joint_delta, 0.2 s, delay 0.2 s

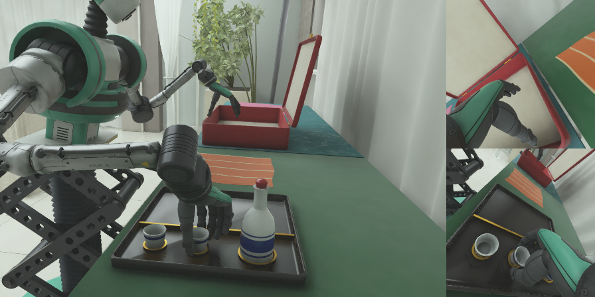R joints -3 65 20 95 102 -86 -75, 407 -435 31, 0 0 -100, 32 95 0, 44, tips 15 17 124, 21 77 125, 4 76 125, -13 77 122, -28 79 110. L joints 7 45 26 130 50 -94 12, 440 372 127, 0 0 -100, -100 0 0, 96, tips 15 12 123, 21 -106 124, 4 -106 125, -13 -107 122, -28 -104 102. Torso joints 191. Base. Camera 450 -944 351, 0 96 -27, 100 1 4

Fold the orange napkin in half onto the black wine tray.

R501511526521512479528505t500497500i500502500m500503500r500503500l501503500 L545514425497493509524485t500489501i500512501m500512500r500512500l500508504 B500500500
